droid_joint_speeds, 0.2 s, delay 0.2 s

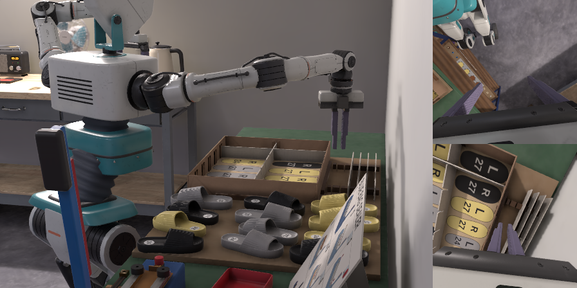R joints 115 61 -119 59 -76 90 -45, 501 -547 112, 0 1 -100, 65 -76 -1, 15. L joints -28 131 49 106 128 -91 43, 393 272 250, 0 0 -100, 0 100 0, 128. Torso joints 299. Base. Camera -1180 -1549 626, 72 65 -26, 66 -75 -1

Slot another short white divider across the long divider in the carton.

[-0.10, -0.05, 0.01, -0.22, 0.04, -0.02, 0.02, 0.89, 0.00, 0.00, 0.00, 0.00, 0.00, 0.00, 0.00, 0.00, 0.000, 0.000, 0.000, 0.00]
